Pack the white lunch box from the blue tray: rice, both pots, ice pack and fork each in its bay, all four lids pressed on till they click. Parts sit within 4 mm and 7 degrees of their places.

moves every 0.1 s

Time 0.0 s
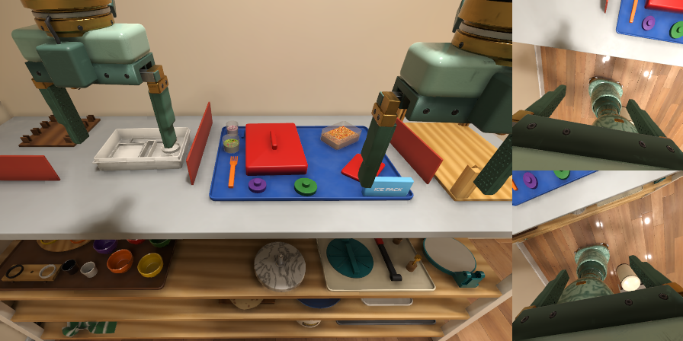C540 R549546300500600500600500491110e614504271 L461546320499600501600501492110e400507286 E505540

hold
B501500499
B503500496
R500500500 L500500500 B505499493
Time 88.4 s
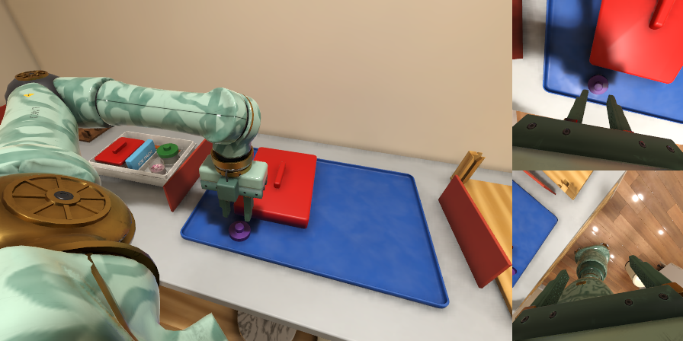C541 R586546247500600500562500422110e609504179 L495600334500600500597500476034e423543342 E552540

hold
hold
L499499500
hold
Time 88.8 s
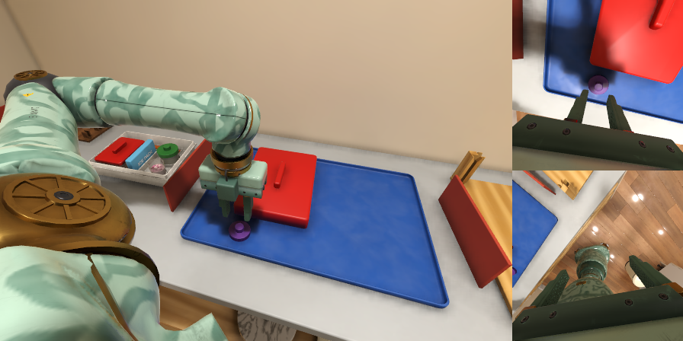C541 R586546247500600500562500422110e609504179 L494600334500600500597500476034e423543342 E552540

hold
hold
L500509501
L501518503
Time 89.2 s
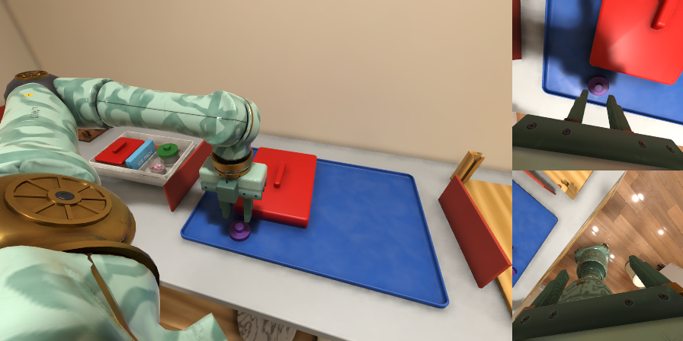C541 R586546247500600500562500422110e609504180 L494603335500600500597500476034e423543342 E552540

L501521503
L501519501
L500516500
L500514500
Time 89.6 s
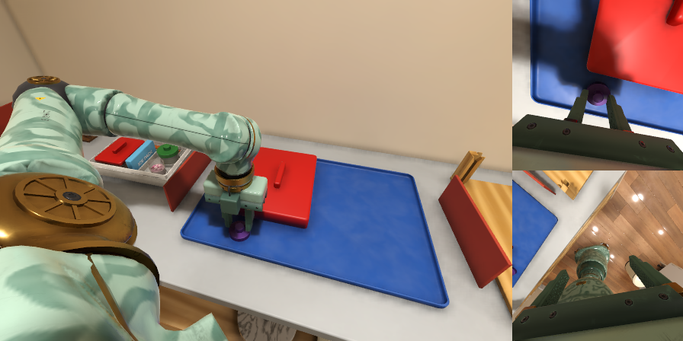C541 R586546247500600500562500422110e609504179 L495611335500600500597500476034e424546343 E552540

L500511500
L500509500
hold
hold
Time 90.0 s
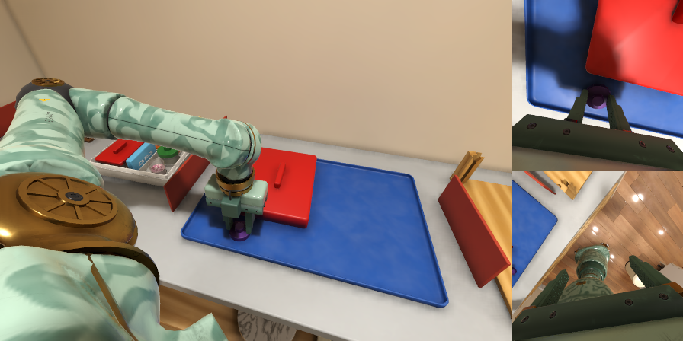C540 R586546247500600500562500422110e609504180 L495613336500600501597500476034e424547343 E552540

hold
hold
L500502500
L500500500
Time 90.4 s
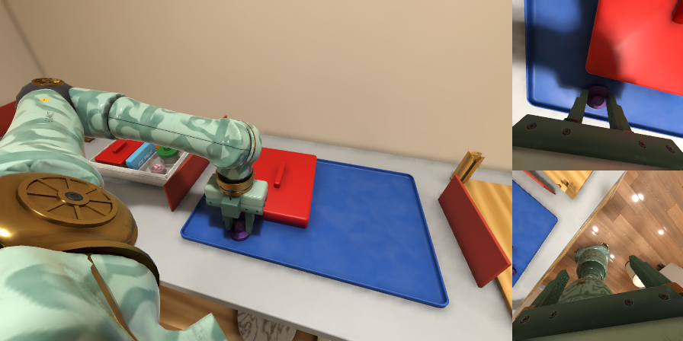C541 R586546247500600500562500422110e609504180 L495613335500600500597500476034e424546343 E552540

L500499500
hold
hold
hold
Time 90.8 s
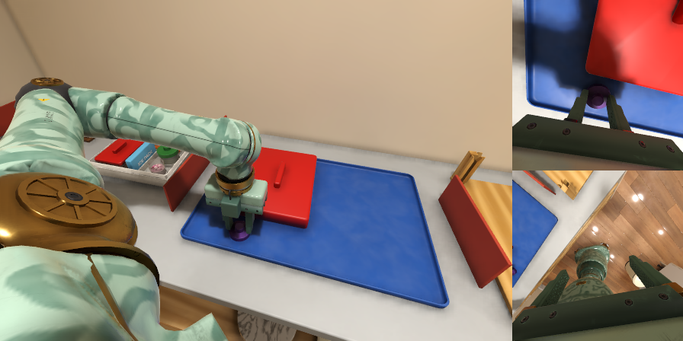C541 R586546247500600500562500422110e609504179 L495612335500600500597500476034e424546343 E552540

L499499499500500500466
hold
L500500500
L500500500
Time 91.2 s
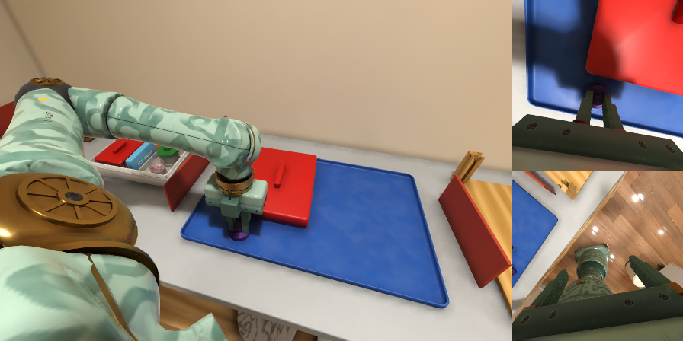C541 R586546247500600500562500422110e609504179 L495613335500600500597500476018e424546343 E552540

hold
hold
L500497500
L500486500
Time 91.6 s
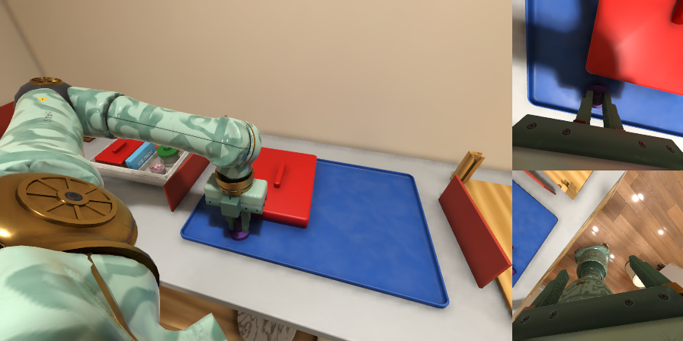C541 R586546247500600500562500422110e609504179 L495612335500600500597500476018e424546343 E552540

L500474500
L500464499
L499459499
L497458501
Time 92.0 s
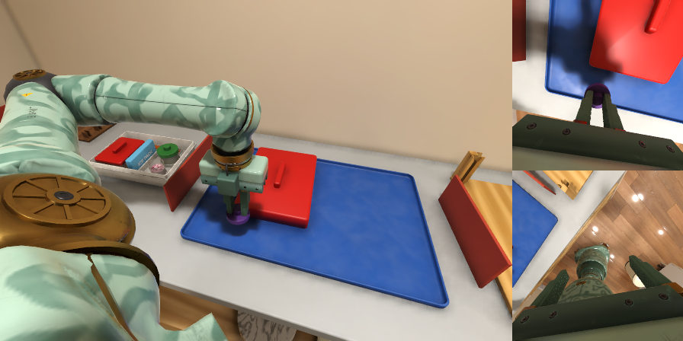C541 R586546247500600500562500422110e609504179 L495596335500600501597500476018e423543342 E552540

L494460505
L483471514
L471484523e472481478
L463494530e467480471
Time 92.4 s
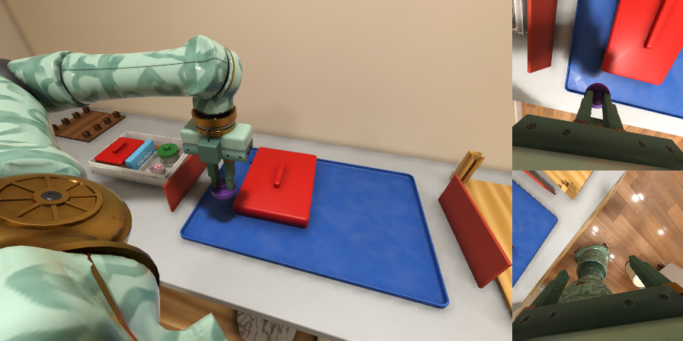C541 R586546247500600500562500422110e609504179 L486586342500600500597500476018e416537337 E552540

L460499532e470484470
L459500533e473488471
L460500533501500500500e479493475
L460501533
